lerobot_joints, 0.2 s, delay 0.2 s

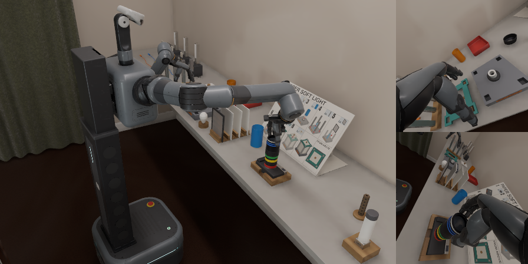R joints 105 114 -113 84 143 -76 -81, 439 -552 184, 3 0 -100, 49 87 2, 57, tips 16 10 124, 27 83 124, 6 83 124, -13 41 67. L joints 14 21 -11 143 14 -115 29, 458 206 170, 0 0 -100, -100 0 0, 96, tips 17 13 122, 29 -106 123, 6 -107 125, -18 -107 121. Torso joints 592. Base. Camera -453 -1362 902, 47 72 -51, 84 -54 0
{"right_j1.pos": 104.8, "right_j2.pos": 113.6, "right_j3.pos": -113.0, "right_j4.pos": 84.5, "right_j5.pos": 143.2, "right_j6.pos": -75.7, "right_j7.pos": -81.0, "right_grip.pos": 60, "right_thumb_x.pos": 16.4, "right_thumb_y.pos": 9.6, "right_thumb_z.pos": 123.8, "right_index_x.pos": 26.9, "right_index_y.pos": 83.4, "right_index_z.pos": 124.5, "right_middle_x.pos": 5.6, "right_middle_y.pos": 83.4, "right_middle_z.pos": 124.3, "right_ring_x.pos": -13.1, "right_ring_y.pos": 40.5, "right_ring_z.pos": 66.7, "left_j1.pos": 14.1, "left_j2.pos": 21.5, "left_j3.pos": -11.3, "left_j4.pos": 143.2, "left_j5.pos": 13.9, "left_j6.pos": -115.1, "left_j7.pos": 28.9, "left_grip.pos": 100, "left_thumb_x.pos": 16.9, "left_thumb_y.pos": 12.7, "left_thumb_z.pos": 122.0, "left_index_x.pos": 29.1, "left_index_y.pos": -106.0, "left_index_z.pos": 123.5, "left_middle_x.pos": 5.6, "left_middle_y.pos": -106.9, "left_middle_z.pos": 124.6, "left_ring_x.pos": -18.0, "left_ring_y.pos": -107.0, "left_ring_z.pos": 121.0, "t1.pos": 592.3, "forward.pos": 0.0, "left.pos": 0.0, "turn_left.pos": 0.0}

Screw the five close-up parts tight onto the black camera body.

{"right_j1.pos": 100.0, "right_j2.pos": 92.8, "right_j3.pos": -114.5, "right_j4.pos": 64.6, "right_j5.pos": 145.8, "right_j6.pos": -103.8, "right_j7.pos": -126.2, "right_grip.pos": 60, "right_thumb_x.pos": 16.4, "right_thumb_y.pos": 9.7, "right_thumb_z.pos": 123.8, "right_index_x.pos": 27.5, "right_index_y.pos": 83.8, "right_index_z.pos": 124.5, "right_middle_x.pos": 5.6, "right_middle_y.pos": 82.9, "right_middle_z.pos": 124.3, "right_ring_x.pos": -13.2, "right_ring_y.pos": 40.6, "right_ring_z.pos": 66.2, "left_j1.pos": 14.1, "left_j2.pos": 21.5, "left_j3.pos": -11.3, "left_j4.pos": 143.2, "left_j5.pos": 13.9, "left_j6.pos": -115.1, "left_j7.pos": 28.9, "left_grip.pos": 100, "left_thumb_x.pos": 16.9, "left_thumb_y.pos": 12.7, "left_thumb_z.pos": 122.0, "left_index_x.pos": 29.1, "left_index_y.pos": -106.0, "left_index_z.pos": 123.5, "left_middle_x.pos": 5.6, "left_middle_y.pos": -106.9, "left_middle_z.pos": 124.6, "left_ring_x.pos": -18.0, "left_ring_y.pos": -107.0, "left_ring_z.pos": 121.0, "t1.pos": 592.4, "forward.pos": 0.0, "left.pos": 0.0, "turn_left.pos": 0.0}
